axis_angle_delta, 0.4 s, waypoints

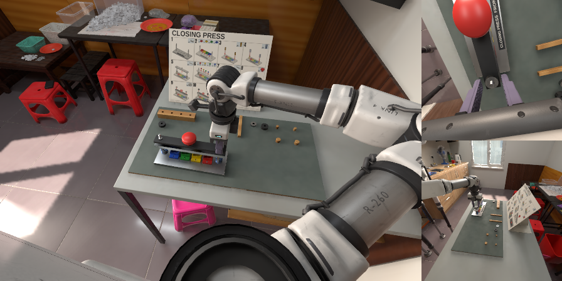R 615 103 920, 0 0 -100, 99 10 0, 37. Base. Camera 243 22 1414, 60 18 -78, 29 -96 0

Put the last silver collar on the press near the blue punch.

position: 3.6 -1.4 2.6; rotation: -0.97 -0.17 -0.16 0.3
base: 0.1 0.1 0.0
